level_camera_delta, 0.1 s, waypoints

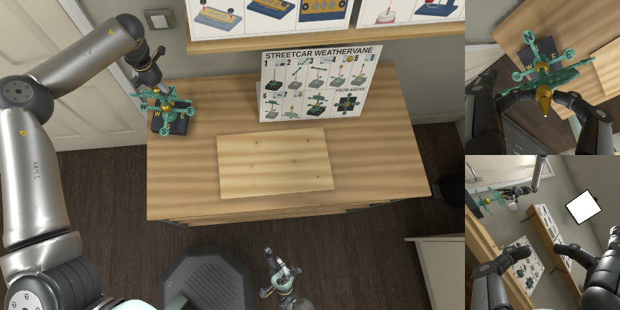R 131 1011 -44, -29 -62 73, 44 -76 -48, 32, tips 0 -26 129, 23 102 129, 0 24 131, -23 103 129. L -263 863 489, 2 100 -2, 83 -3 -55, 23, tips 0 24 128, 23 -78 145, 0 -17 130, -23 -78 145. Base. Camera 1960, -1 96 29, 100 1 0

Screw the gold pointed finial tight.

R500500500500500500501t500500500i500500500m500500500r500499501 L500500499500466500511t500504500i500489494m500492500r500489494 B500501499
